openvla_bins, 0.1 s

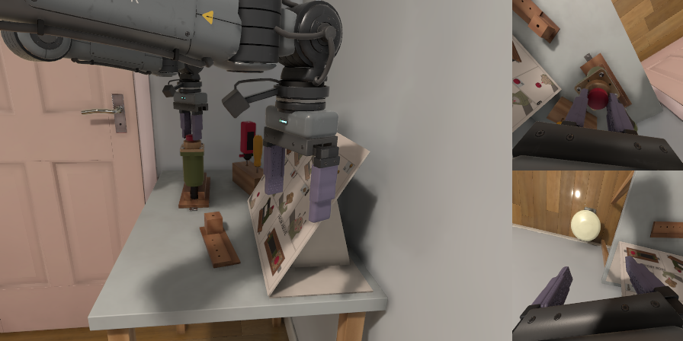R 54 37 456, -2 95 31, -51 -27 82, 94. L -189 -106 966, -2 95 31, -79 -20 58, 35. Base. Camera 414, 2 -95 -31

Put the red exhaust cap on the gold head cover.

128 128 128 128 128 128 255 128 128 128 128 128 128 135 128 128 128
